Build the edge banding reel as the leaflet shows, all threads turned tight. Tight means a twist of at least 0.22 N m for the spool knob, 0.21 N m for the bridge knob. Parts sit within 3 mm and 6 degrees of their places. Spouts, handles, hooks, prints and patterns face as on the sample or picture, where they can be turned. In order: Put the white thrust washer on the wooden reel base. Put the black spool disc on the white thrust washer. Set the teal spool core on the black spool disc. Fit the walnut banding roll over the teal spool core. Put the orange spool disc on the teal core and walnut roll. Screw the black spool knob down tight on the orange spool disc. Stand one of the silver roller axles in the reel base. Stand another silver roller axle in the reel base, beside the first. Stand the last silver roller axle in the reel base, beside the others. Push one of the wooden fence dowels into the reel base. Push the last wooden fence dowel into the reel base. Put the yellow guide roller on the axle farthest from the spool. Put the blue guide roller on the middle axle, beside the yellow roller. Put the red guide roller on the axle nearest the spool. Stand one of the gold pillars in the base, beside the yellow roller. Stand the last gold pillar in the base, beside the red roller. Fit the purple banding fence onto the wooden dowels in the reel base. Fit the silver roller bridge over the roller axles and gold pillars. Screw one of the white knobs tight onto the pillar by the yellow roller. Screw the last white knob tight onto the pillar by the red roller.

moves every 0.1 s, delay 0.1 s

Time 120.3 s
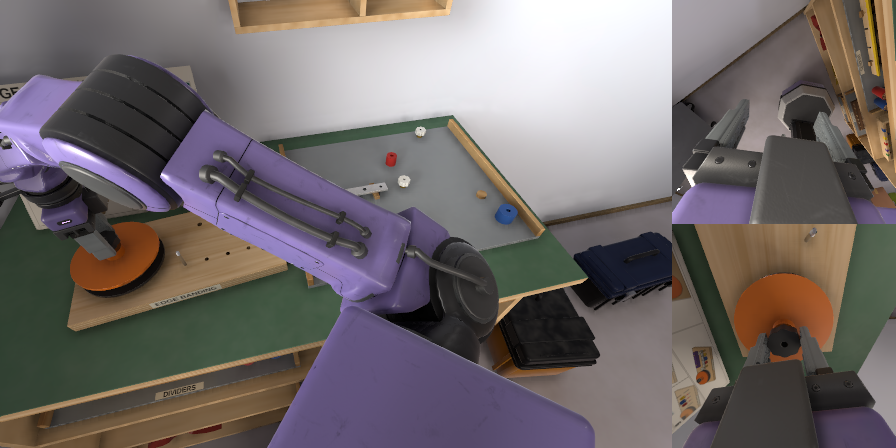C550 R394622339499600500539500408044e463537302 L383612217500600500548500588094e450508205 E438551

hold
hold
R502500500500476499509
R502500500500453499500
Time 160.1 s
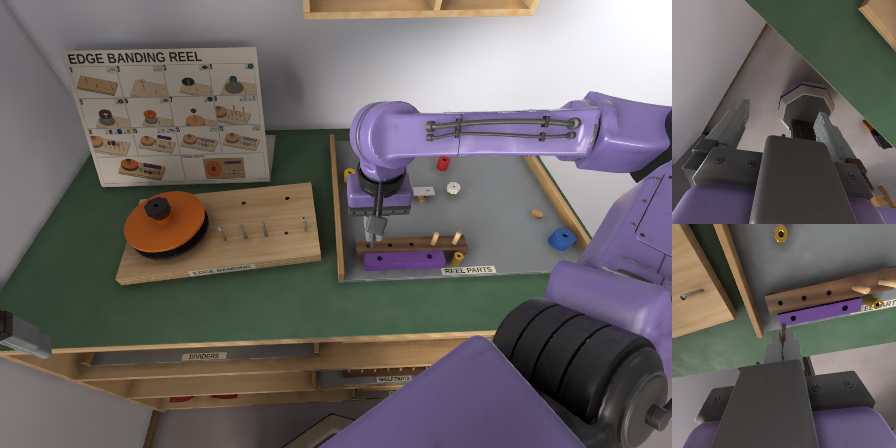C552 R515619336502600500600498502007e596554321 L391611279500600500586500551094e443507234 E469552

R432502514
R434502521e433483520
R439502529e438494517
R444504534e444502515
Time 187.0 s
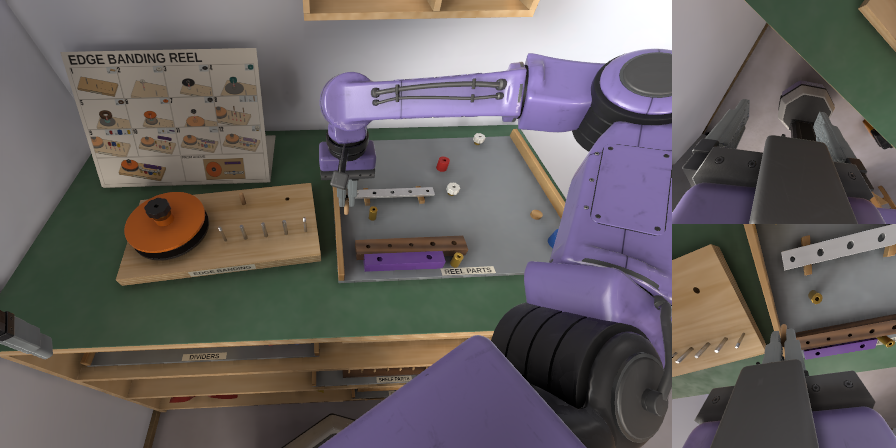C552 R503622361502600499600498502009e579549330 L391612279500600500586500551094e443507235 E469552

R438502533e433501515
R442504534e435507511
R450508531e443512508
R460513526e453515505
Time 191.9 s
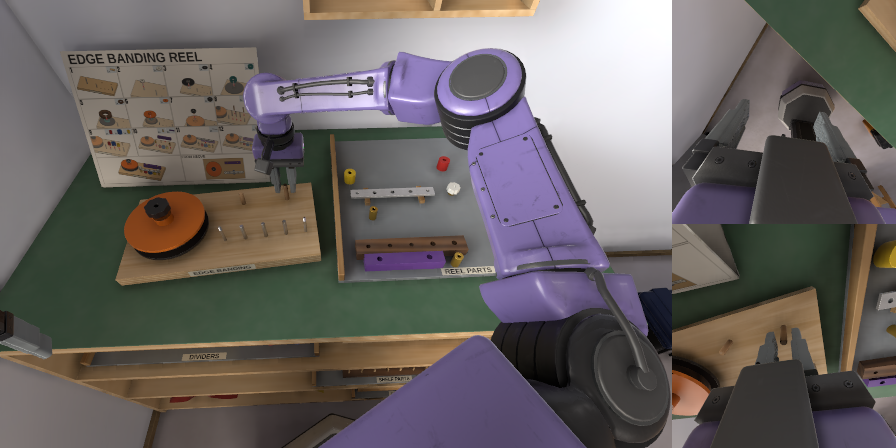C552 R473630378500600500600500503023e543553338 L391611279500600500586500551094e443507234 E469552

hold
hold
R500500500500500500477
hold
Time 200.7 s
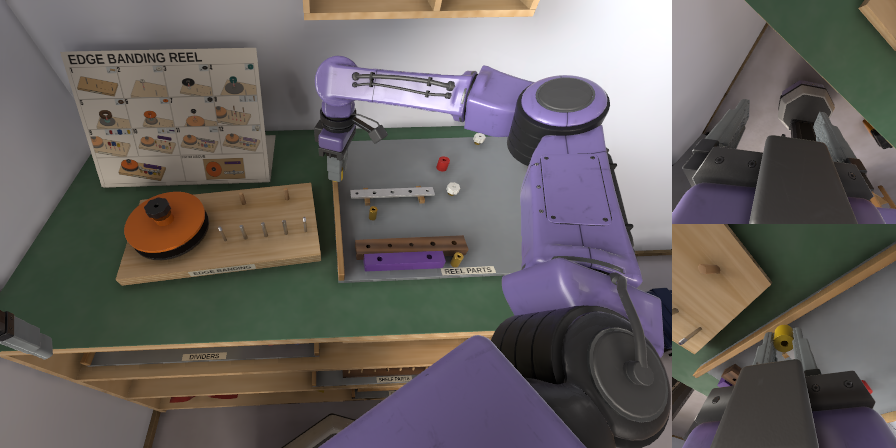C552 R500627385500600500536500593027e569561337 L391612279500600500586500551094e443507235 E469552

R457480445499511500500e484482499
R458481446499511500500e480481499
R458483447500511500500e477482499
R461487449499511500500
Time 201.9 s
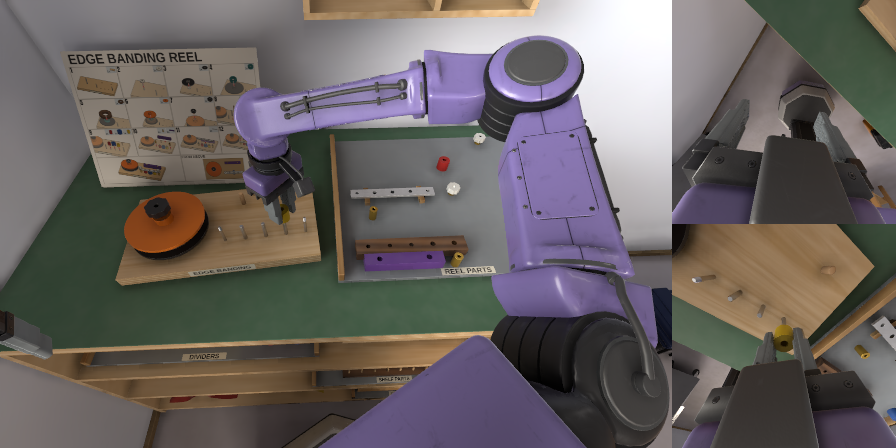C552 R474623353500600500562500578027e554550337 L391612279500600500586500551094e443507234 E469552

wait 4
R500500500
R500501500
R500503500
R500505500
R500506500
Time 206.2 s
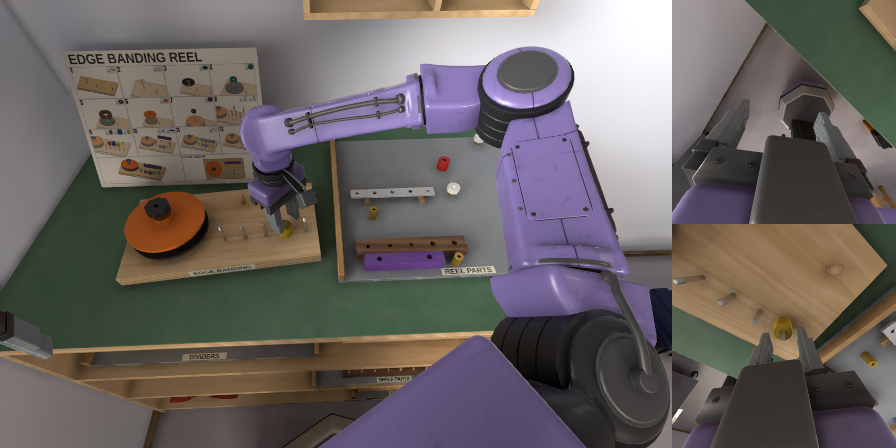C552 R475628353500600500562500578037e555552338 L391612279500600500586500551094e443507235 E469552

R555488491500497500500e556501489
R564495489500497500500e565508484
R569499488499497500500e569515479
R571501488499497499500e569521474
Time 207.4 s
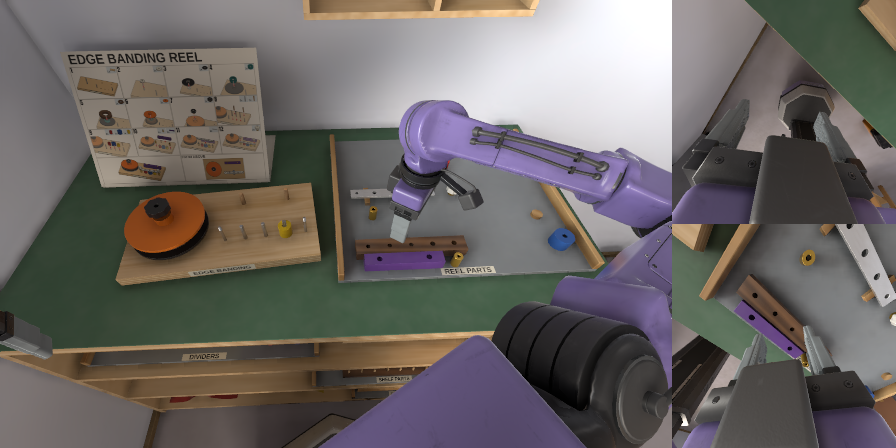C552 R536623344499600500553501585055e611579307 L391612279500600500586500551094e443507235 E469552

R573503498500497499500
R573503499500497498500
R574503500500497498500
R573502501500497498500e505513454
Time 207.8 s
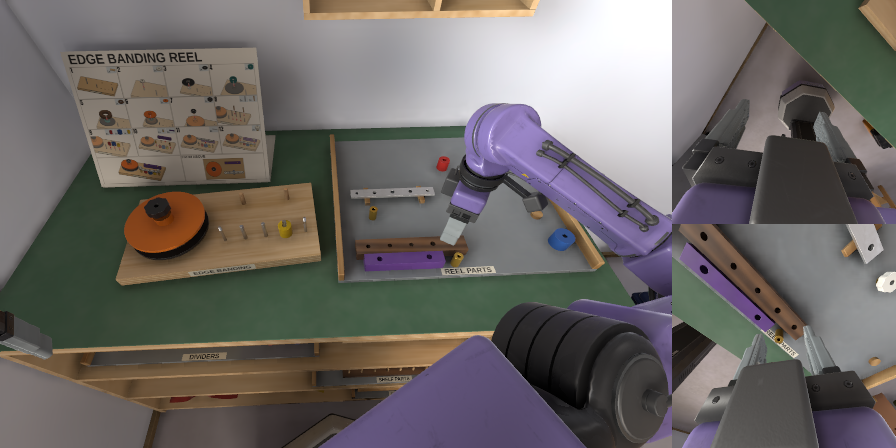C552 R560624343498600500550501587055e617594287 L391612279500600500586500551094e443507235 E469552

R574502502499497499500e505503460
R574502503499497499500e505496466
R574502505499497499500e505492471
R573502506500496499500e503493479
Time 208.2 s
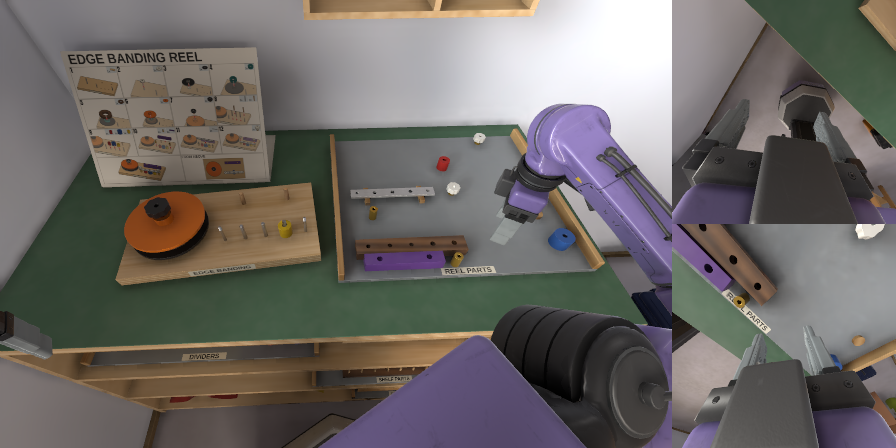C552 R583625344499600500547501588055e618597273 L391611279500600500586500551094e443507234 E469552

R573503507e502494485
R571504508500497499500e501497491
R563508507500497499500
R552512506500497498500
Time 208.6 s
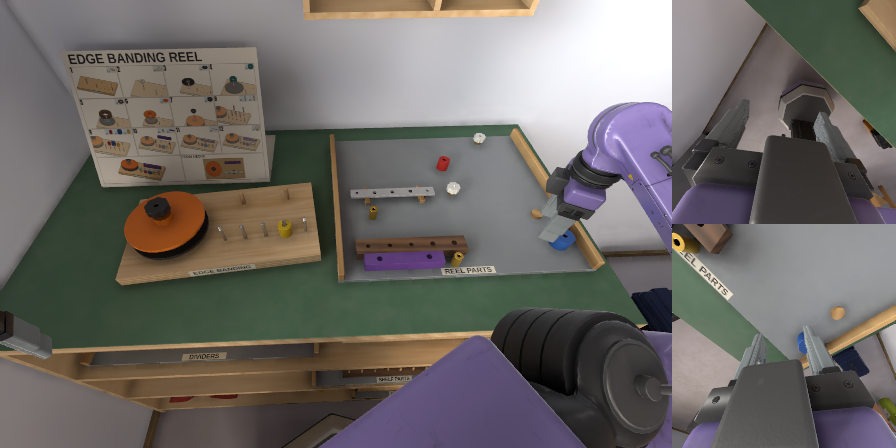C552 R607625346499600500544501590055e619596267 L391611279500600500586500551094e443507234 E469552

R534516504500497499500
R519516502
R508512501500498499500
hold
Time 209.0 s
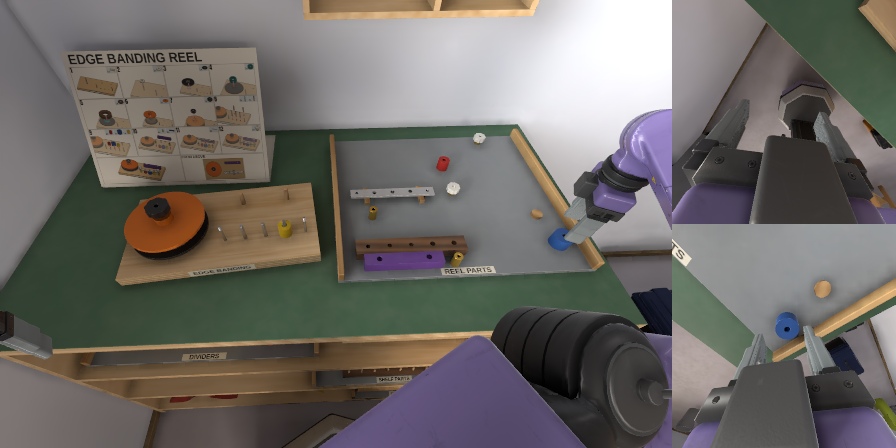C552 R620630347499600499541501591055e618599267 L391612279500600500586500551094e443507234 E469552

hold
hold
hold
R501507500
R502514500
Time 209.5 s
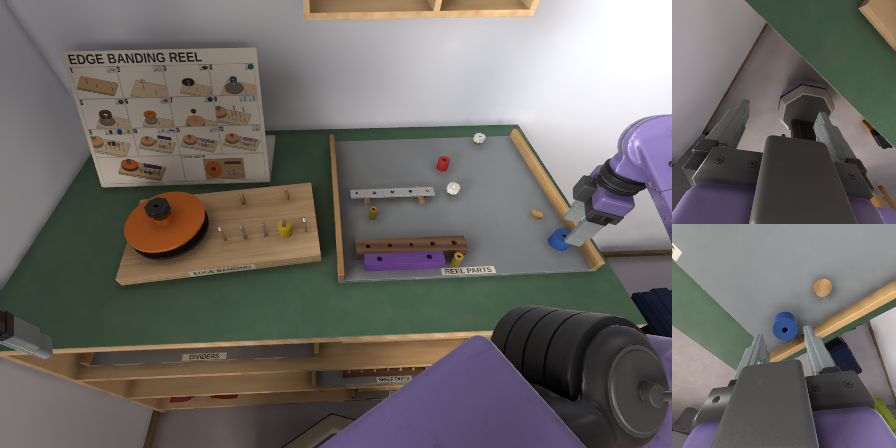C552 R621632347500600499540501592055e618600267 L391612279500600500586500551094e443507235 E469552

R503519500
R502519500
R501517500e497507496
R500514500e499502496
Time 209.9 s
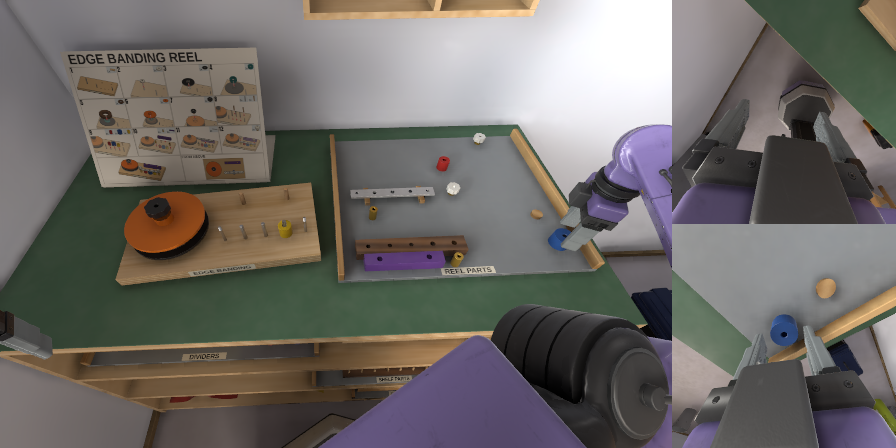C552 R621637347500600499540501592055e616603267 L391612279500600500586500551094e443507234 E469552

R500509500e500500497
Re500499498
hold
R500500500501500500460
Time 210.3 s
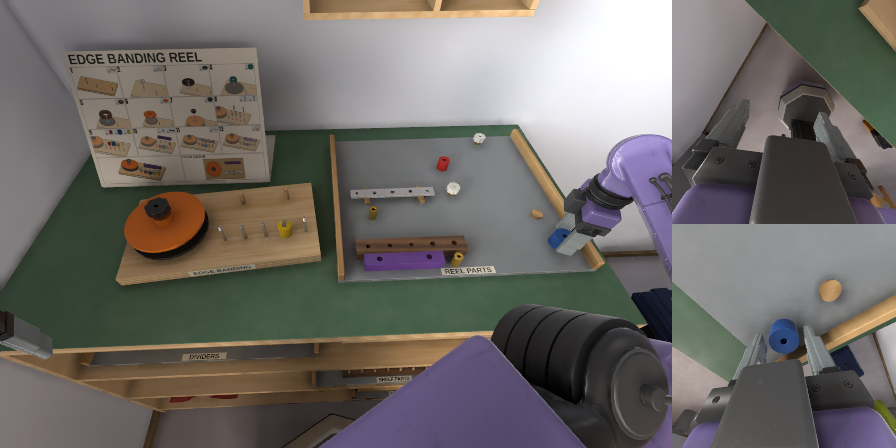C552 R621640347500600499540501592055e616603266 L391612279500600500586500551094e443507235 E469552

R500500500501500500460
R500500500500500500460
hold
hold
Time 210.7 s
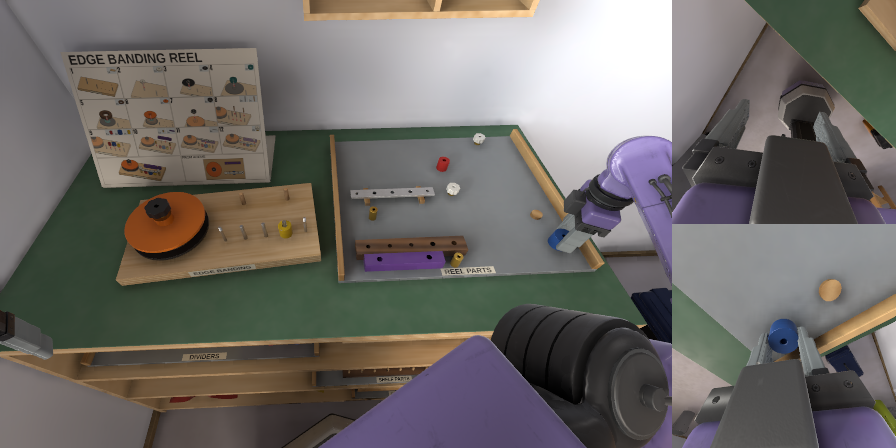C552 R622641347500600500540500592039e616604266 L391612279500600500586500551094e443507235 E469552

hold
R497491500
R492482500
R477475500
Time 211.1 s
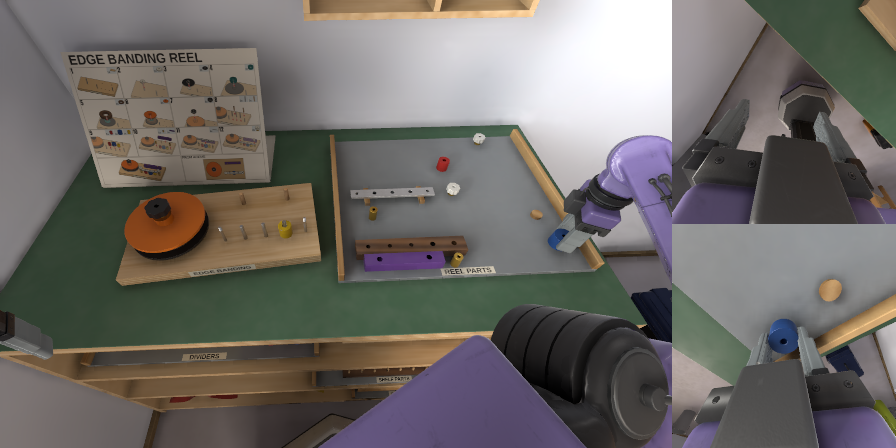C552 R621640347500600499540500592039e616603266 L391612279500600500586500551094e443507235 E469552

R459475500500499500500
R443479500e506484508
R434485501e505485513
R430488501500499501500
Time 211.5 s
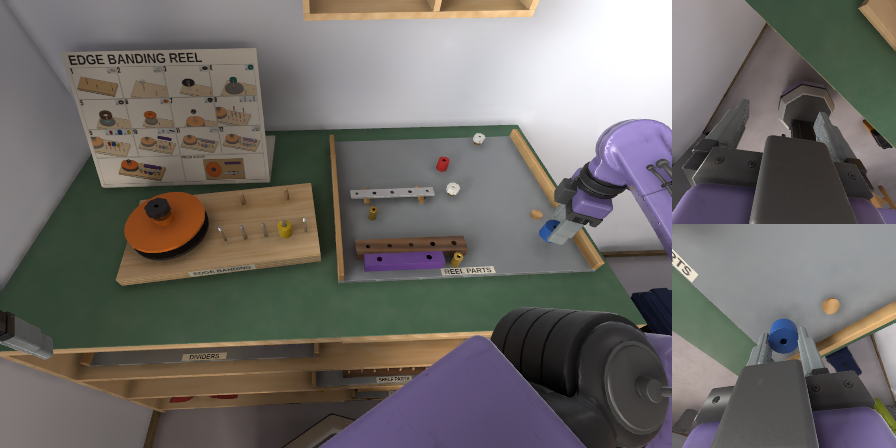C552 R611633348501600500539500592039e619597267 L391612279500600500586500551094e443507235 E469552

R428490501
R427491500500498501500
R426491500
R426491500
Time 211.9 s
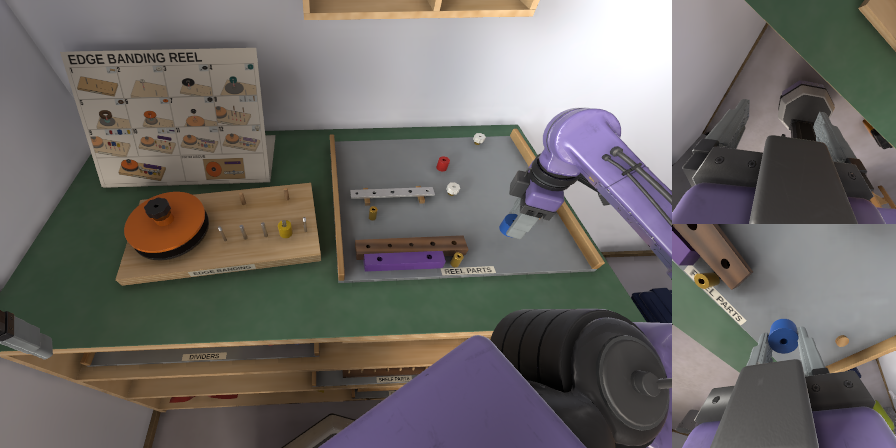C552 R588629349501600500538500592039e620591273 L391612279500600500586500551094e443507235 E469552

R426491501500499501500
R427491501
R427491501500499501500
R426491500
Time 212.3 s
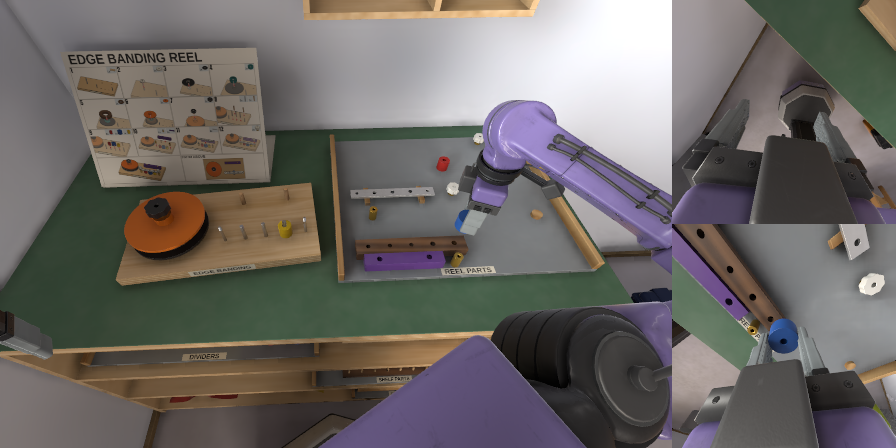C552 R564626349501600500537500593039e619584288 L391612279500600500586500551094e443507235 E469552

R426492500500499501500
R426492501
R426492501500499501500
R426491501500499501500
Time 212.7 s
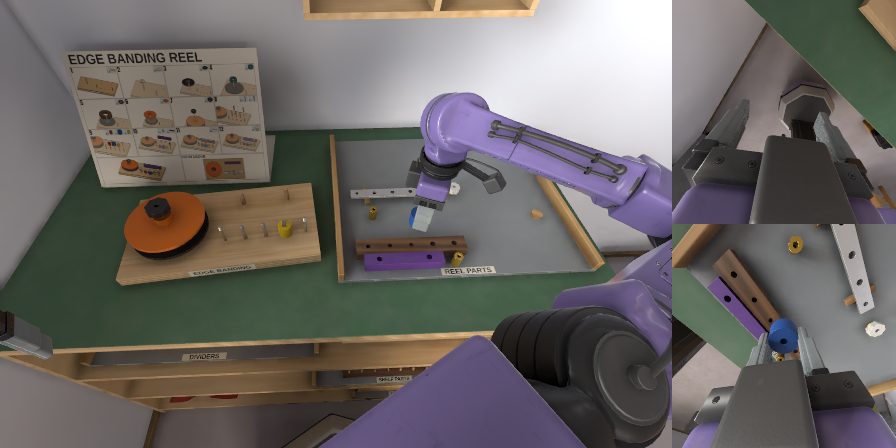C552 R540623350500600500536500593039e611576307 L391612279500600500586500551094e443507235 E469552

R426491501
R426491501500499501500
R426492502501499501500
R426492502501498501500
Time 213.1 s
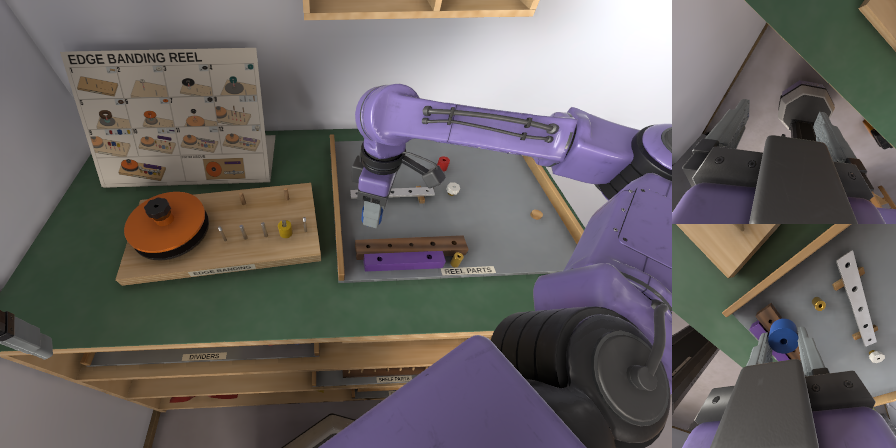C552 R516621350500600499535501594039e596566324 L391612279500600500586500551094e443507235 E469552

R426493502
R426493501e431483524
R426493501e430488519
R427494501501499501500e429493514
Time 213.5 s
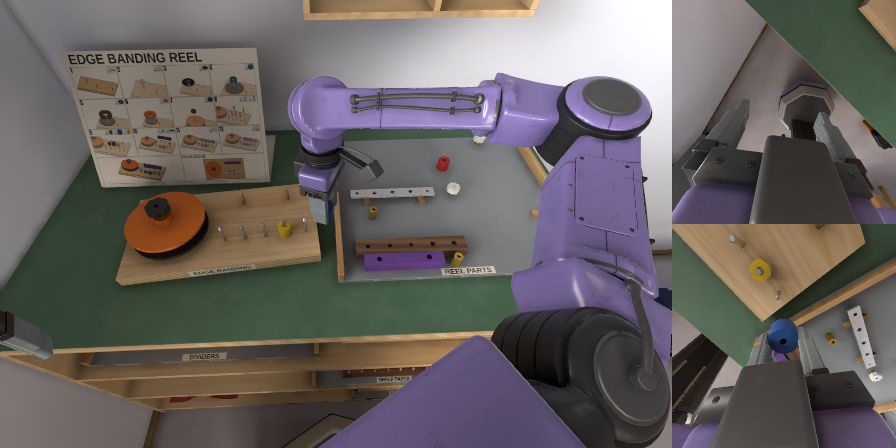C552 R492618351501600499533500594039e574559335 L391612279500600500586500551094e443507235 E469552

R431497501
R443504501
R456511502501499501500
R474515502
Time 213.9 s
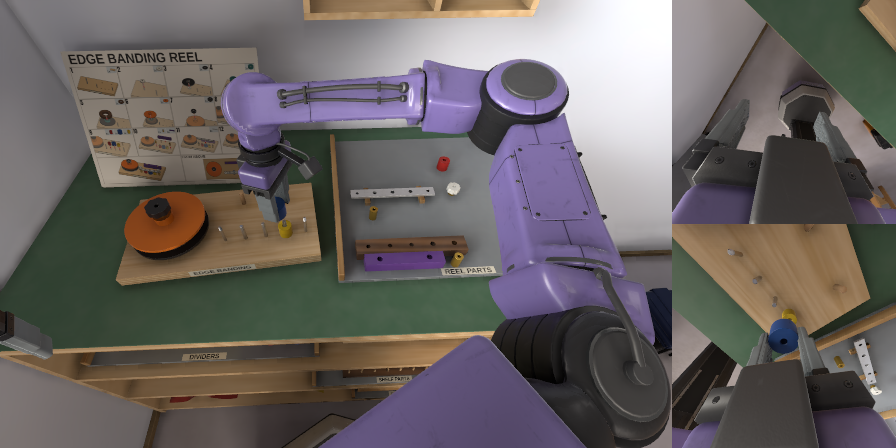C552 R470618351501600499532500595039e553557339 L392612279500600500586500551094e443507235 E469552

R487516502
R496512501500500501500
hold
hold
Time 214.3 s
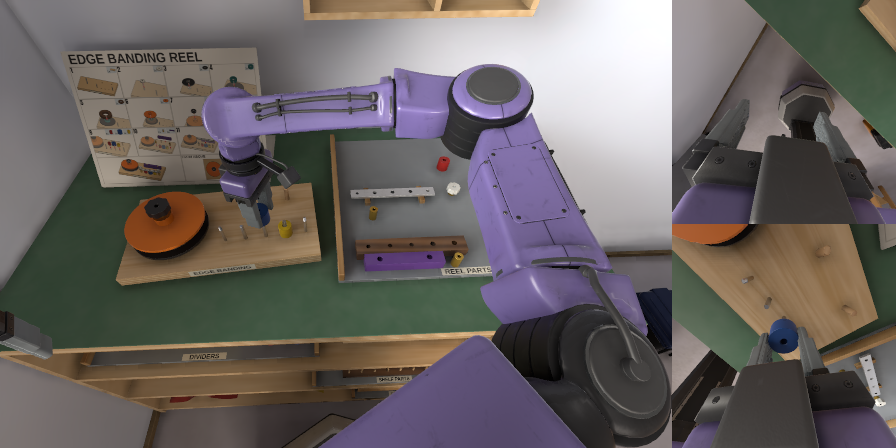C552 R464623351500600500532500595039e546559339 L391612279500600500586500551094e443507234 E469552

hold
hold
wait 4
R502501500
R502503500
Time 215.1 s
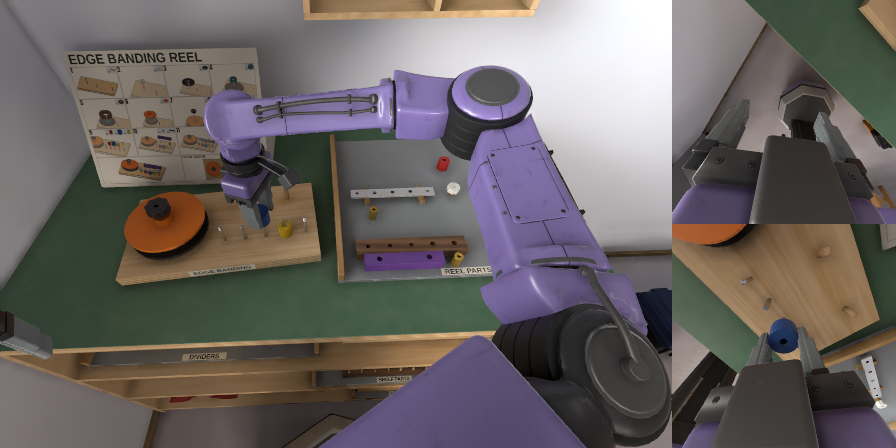C552 R464623352500600500532500595039e546559339 L391612279500600500586500551094e443507235 E469552

R502505500
R501506500
R501506500
R500507500
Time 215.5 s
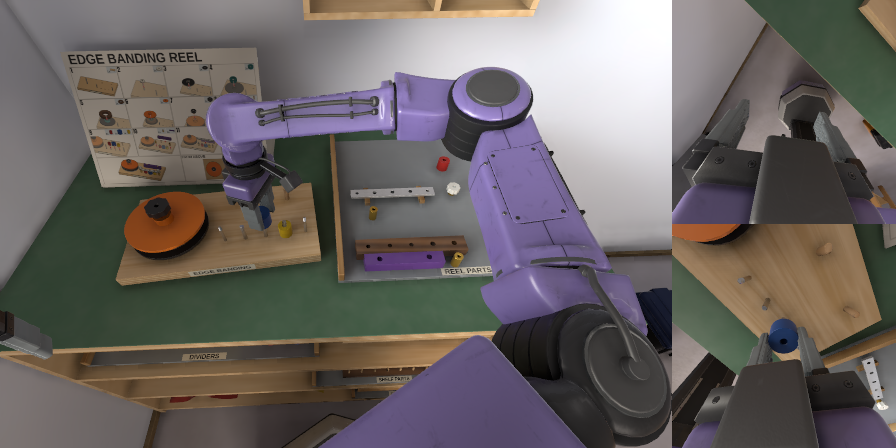C552 R464625352500600500532500595039e547559340 L391612279500600500586500551094e443507235 E469552

R500507500
R500507500e501506501
R500507500e501506501
R500507500e500506501
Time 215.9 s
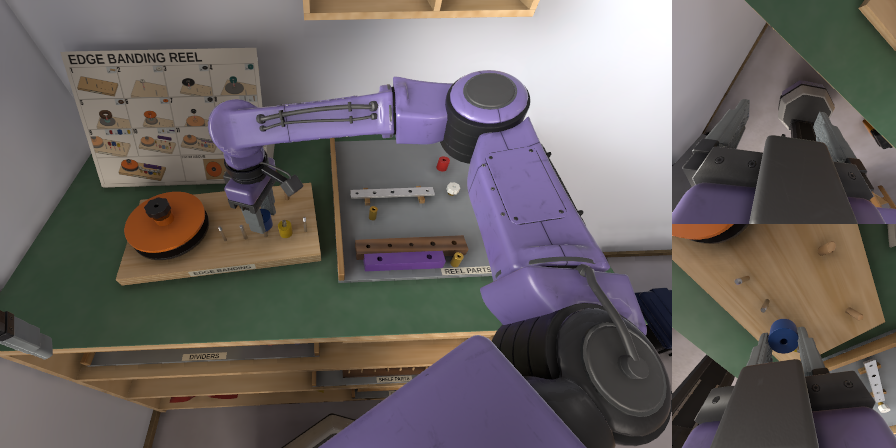C552 R464627352500600500532500595039e546560340 L391612279500600500586500551094e443507235 E469552

R500506500
R500506500
R500507500
R500507500
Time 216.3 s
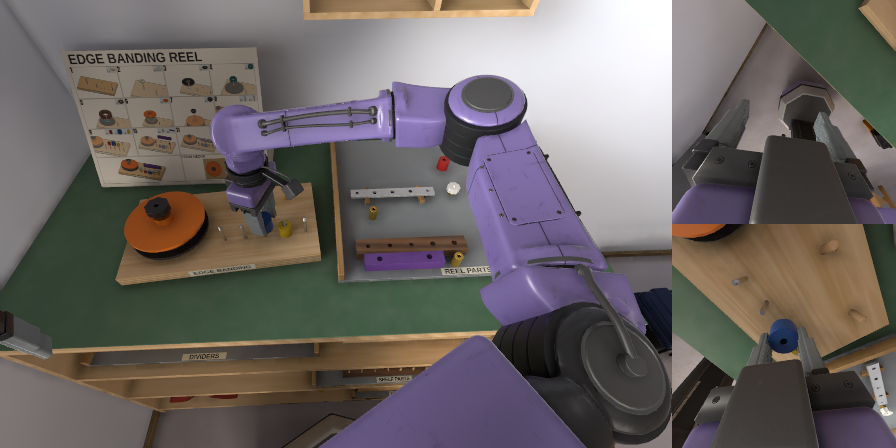C552 R464629352500600500532500595039e547562340 L391611279500600500586500551094e443507235 E469552

R500507500
R500507500
R500507500
R500507500
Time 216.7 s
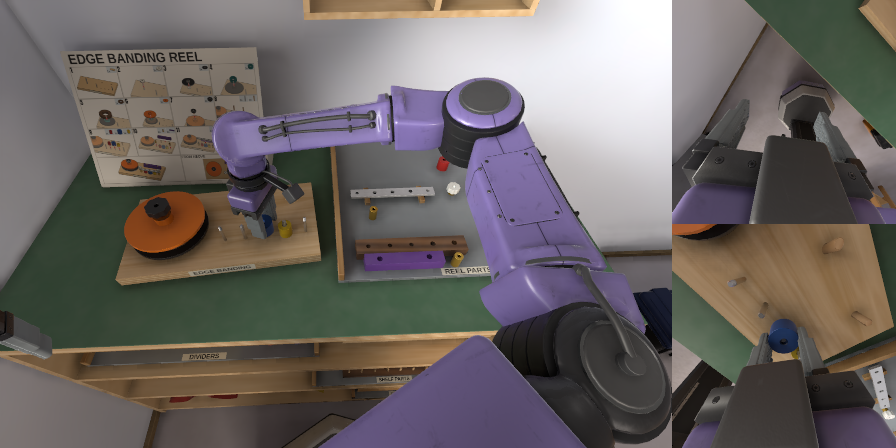C552 R464632352500600500532500595039e546563340 L391611279500600500586500551094e443507234 E469552

R500507500
R500507500
R500507500
R500506500
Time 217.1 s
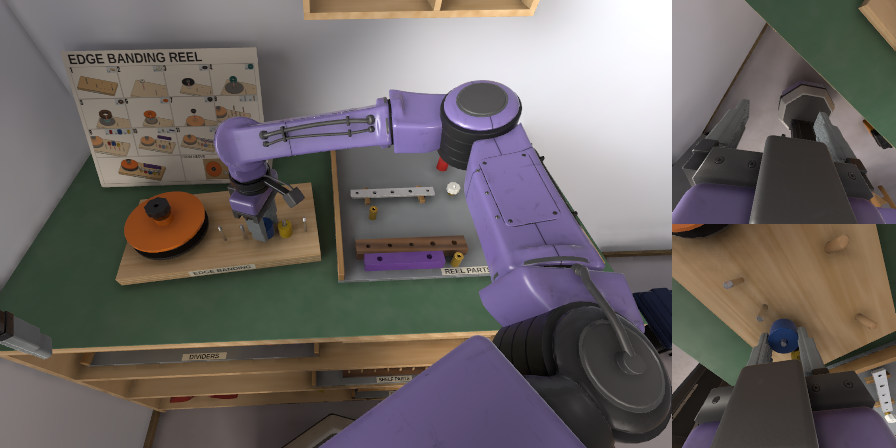C552 R464634352500600500532500595039e546564340 L391611279500600500586500551094e443507235 E469552

R500506500
R500505500
hold
hold
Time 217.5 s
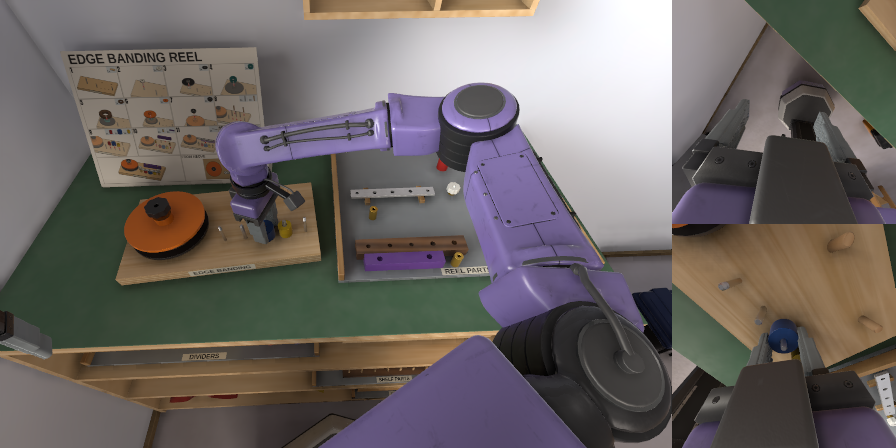C552 R464636352500600500532500595039e546565341 L391611279500600500586500551094e443507235 E469552

hold
R500501500500500500510
hold
hold
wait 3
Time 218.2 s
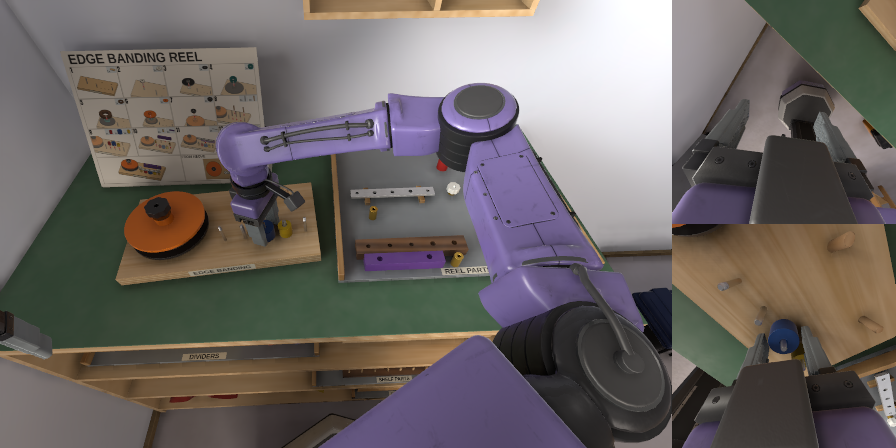C552 R464636352500600500532500595049e546565340 L391611279500600500586500551094e443507234 E469552

R500500500
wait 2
R500489500e501498500
R500478500e502492499
R501466500500501500500e504486498
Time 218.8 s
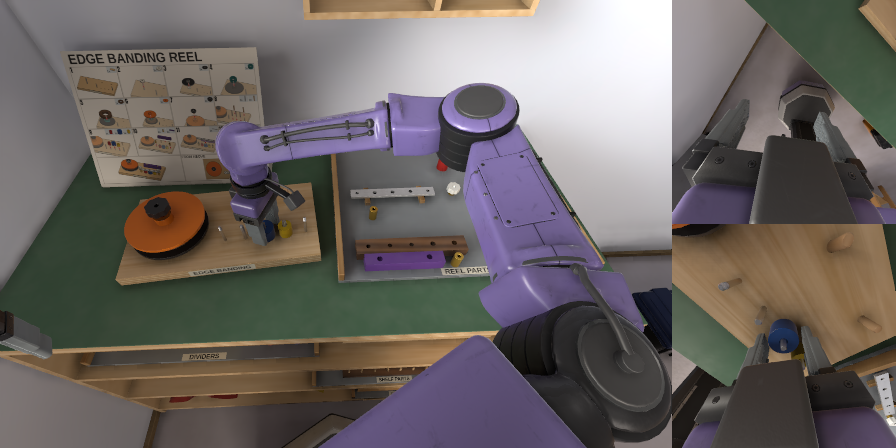C552 R464635352500600500532500595049e546565340 L391612279500600500586500551094e443507234 E469552

R504462501500503500494e506481497
R514465507500505500500e514485498
R527473515500506500500
R542485523500507500500
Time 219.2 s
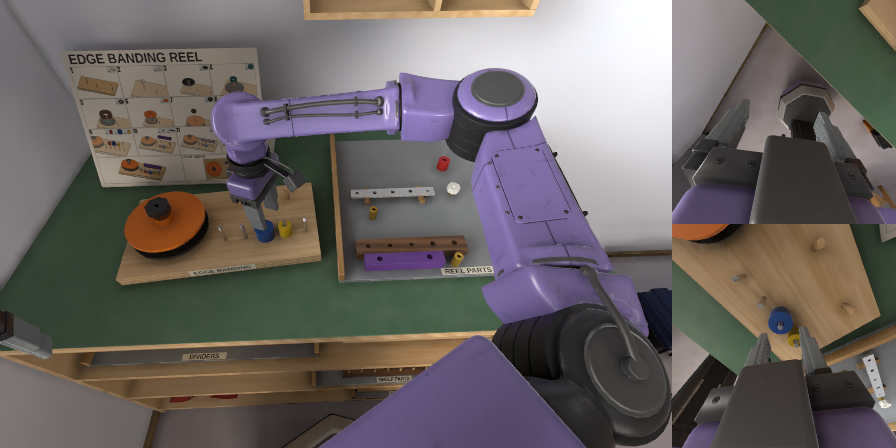C552 R467623353500600500535500594043e548560340 L392612279500600500586500551094e443507235 E469552

R554494529500507500500
R560500532500507499500e550505494
R562502533500508499500e549509492
R562503533500508499500e547511490
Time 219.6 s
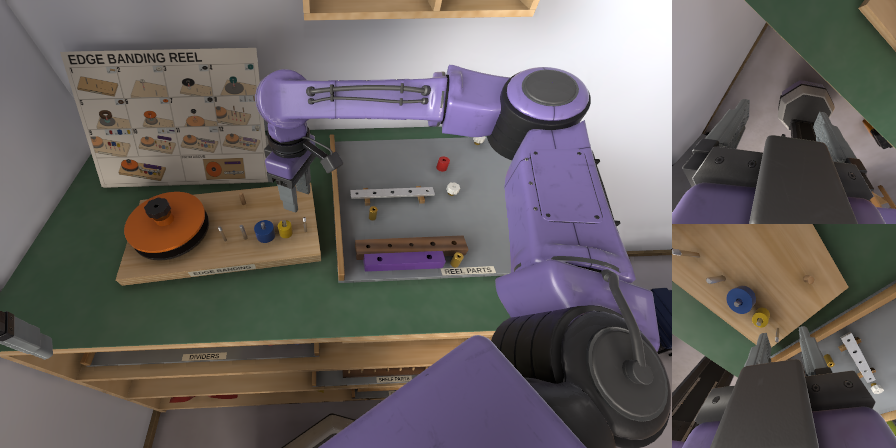C552 R484621362500600500543500590043e562559338 L391612279500600500586500551094e443507235 E469552

R563504533500508500500e545511488
R563504534500508500500e541511487
R563504534500508500500
R563504534500507499500
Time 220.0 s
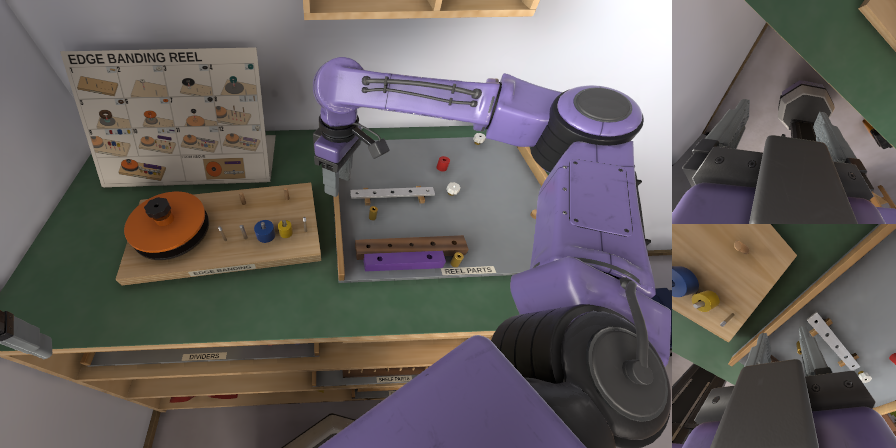C552 R504622373499600500551500586043e577563335 L391612279500600500586500551094e443507234 E469552

R563503533500507499500
R562504533500507499500
R562503533500508499500
R563503534500508499500e519508488
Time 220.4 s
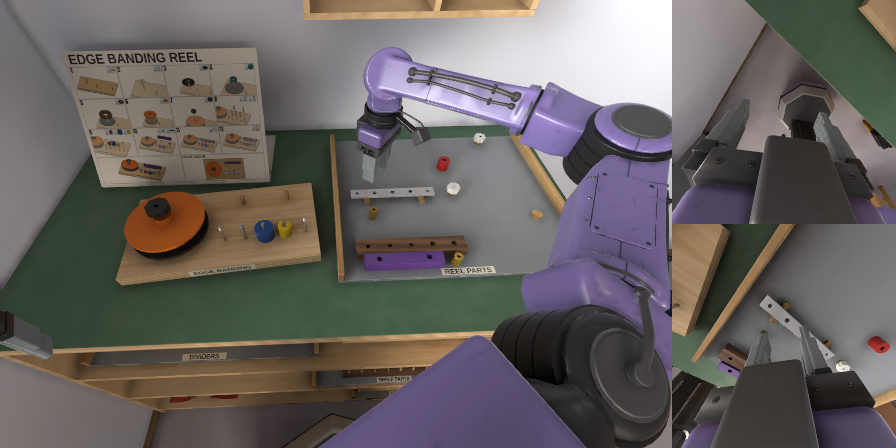C552 R525623384500600500558500582043e588565330 L391612279500600500586500551094e443507235 E469552

R563503534500508500500e516509490
R563504534500508500500e513509491
R563504533500508500500
R562505533501507499500
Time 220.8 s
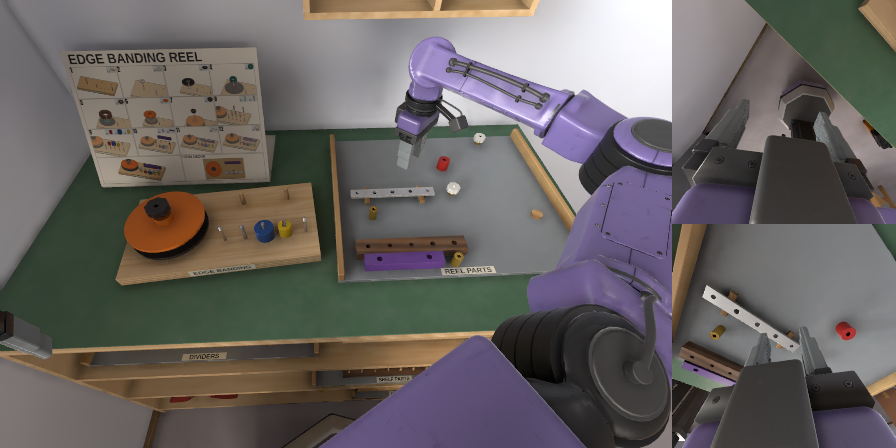C552 R546624395499600499565501576043e593568326 L391611279500600500586500551094e443507234 E469552

R560505532501507499500
R553509529501507499500
R544513524500508500500
R528517515500507500500
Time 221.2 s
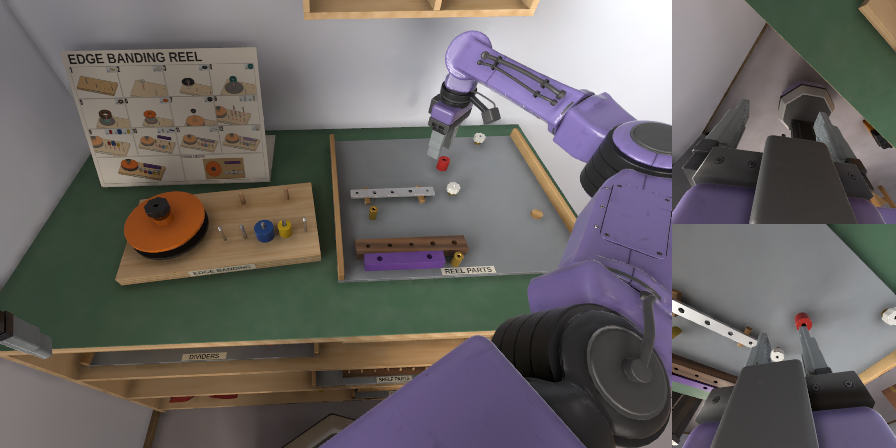C552 R565627405500600499571501571043e594569326 L391611279500600500586500551094e443507234 E469552

R515517508501505499500
R505512503501503499500
hold
hold
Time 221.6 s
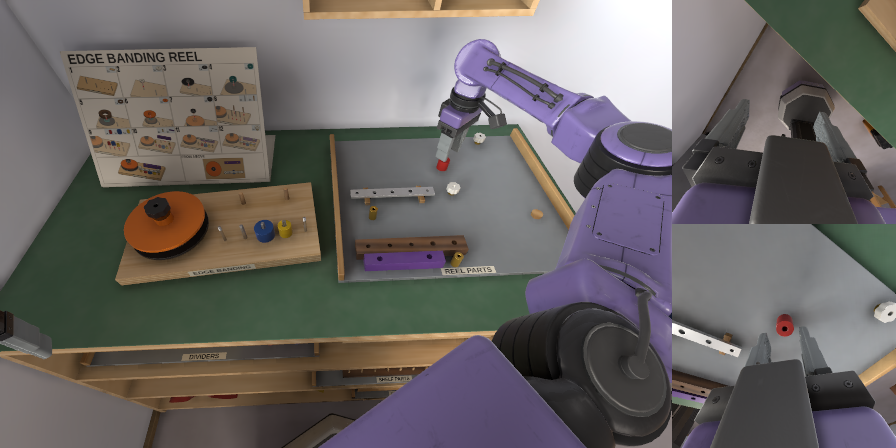C552 R571632407500600500575500566043e593570327 L391611279500600500586500551094e443507234 E469552

hold
hold
R500506501
R500513502
R500518502
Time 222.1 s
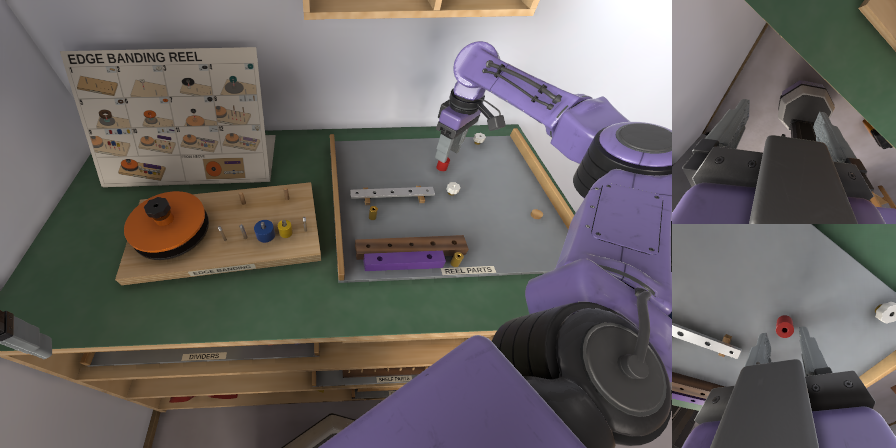C552 R571633408500600500575500566043e593570327 L391611279500600500586500551094e443507234 E469552

R500519501
R501517500
R501513500
R500508500
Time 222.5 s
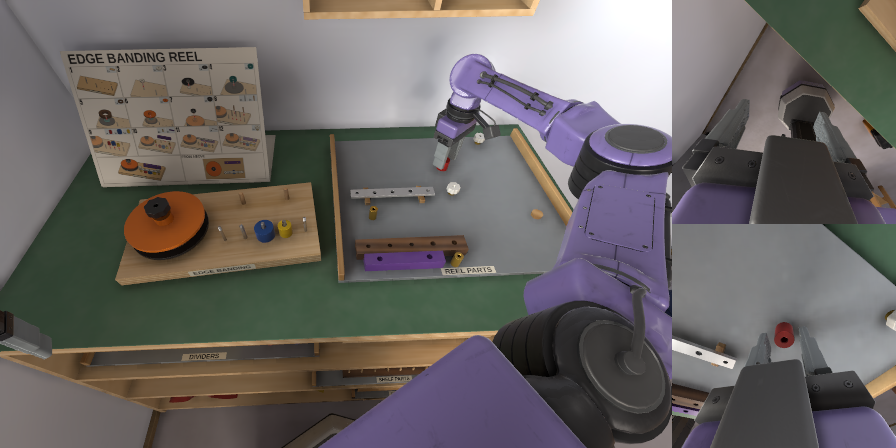C552 R571639408500600500575500566043e591571328 L391611279500600500586500551094e443507234 E469552

hold
hold
R500500500500500500460
R500500500500500500460
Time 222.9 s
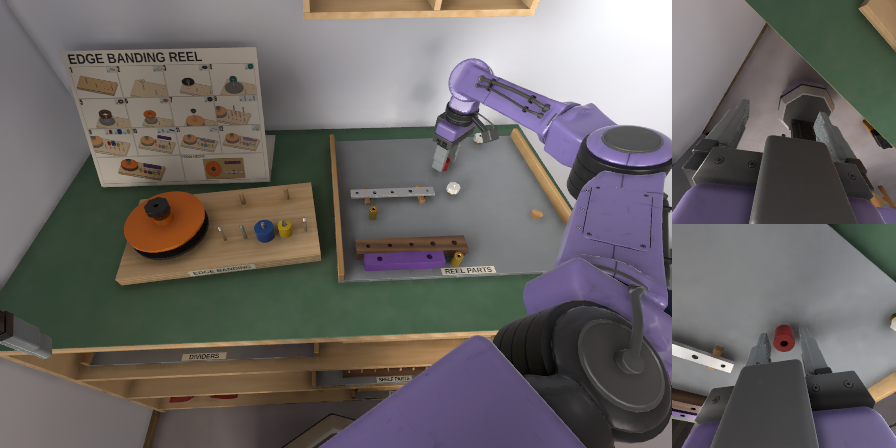C552 R571640408500600500575500566042e591571328 L391611279500600500586500551094e443507234 E469552

R500500500500500500471
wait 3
R498491499
R494483497
R481476491
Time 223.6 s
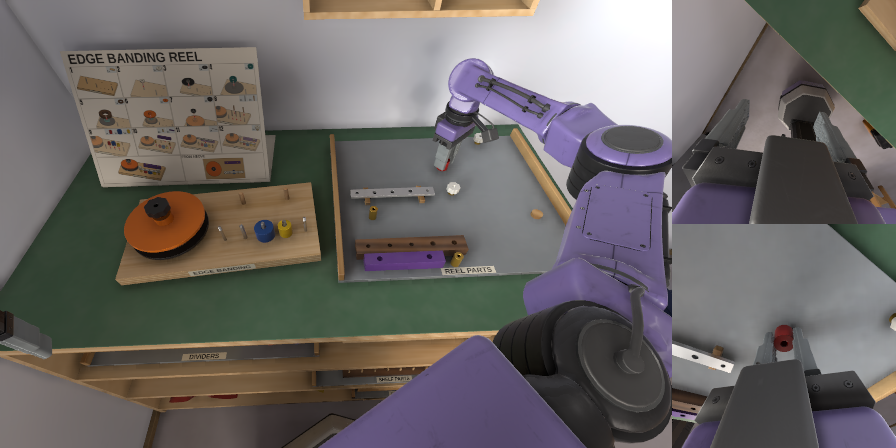C552 R571640408500600500575500566027e591571328 L391611279500600500586500551094e443507234 E469552

R467476483e507497495
R453479476
R445484473
R441487471
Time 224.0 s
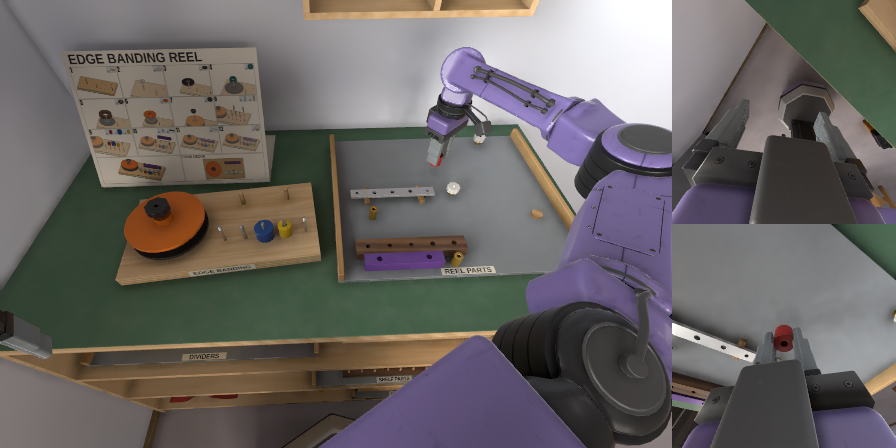C552 R562633404500600500575500566027e593570326 L391611279500600500586500551094e443507235 E469552

R439489470
R438490469
R438490469
R438490469e483492510
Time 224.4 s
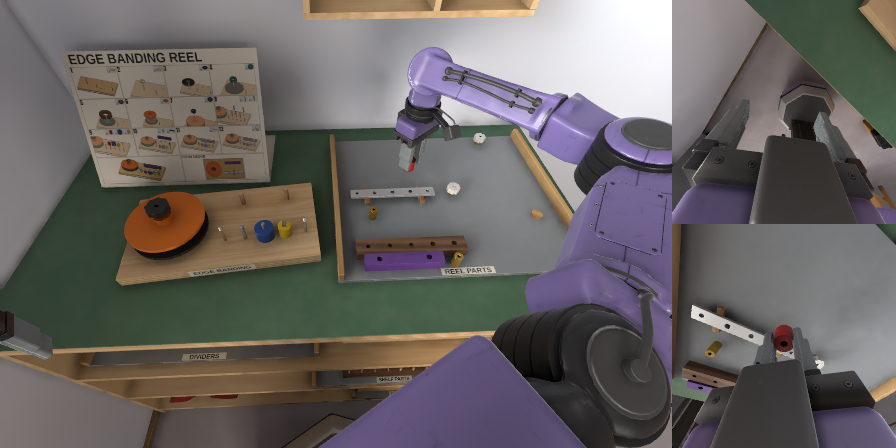C552 R542629395501600500575499566027e592568327 L391612279500600500586500551094e443507235 E469552

R439490469e480492511
R439490470e477493512
R439490470
R439489470
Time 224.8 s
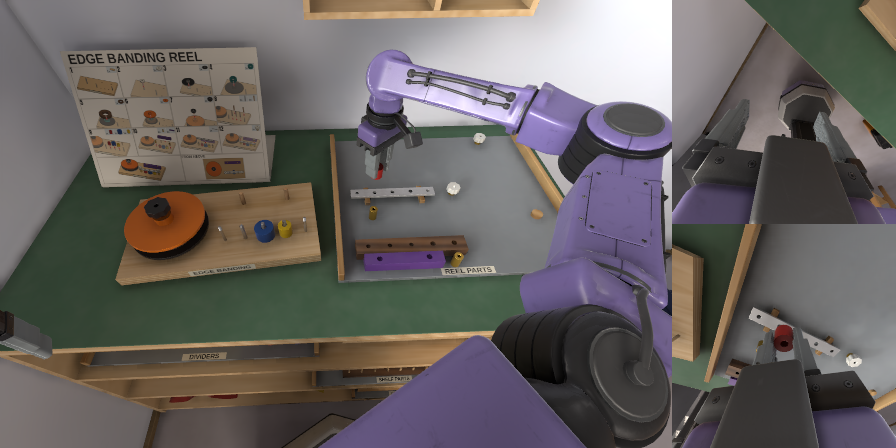C552 R522625385501600500575500566027e585565331 L391611279500600500586500551094e443507234 E469552

R440490470
R445490472e468490511
R452492476
R464494482
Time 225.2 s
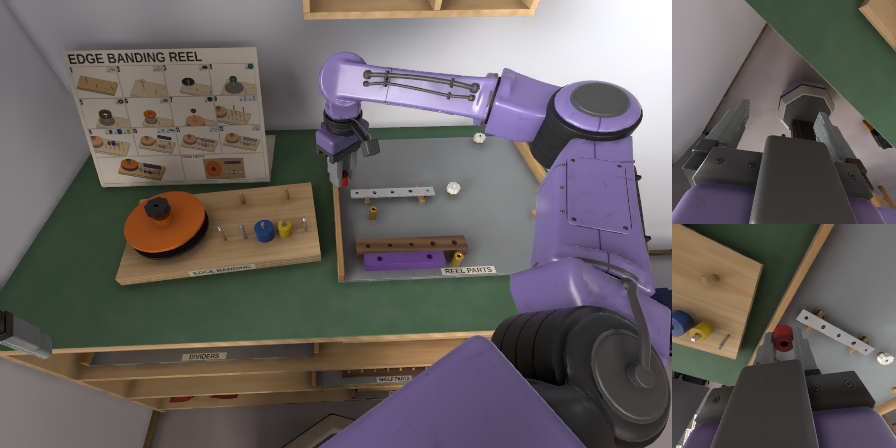C552 R502622376501600500575500566027e575561335 L391611279500600500586500551094e443507234 E469552

R475496487
R486497493
hold
hold
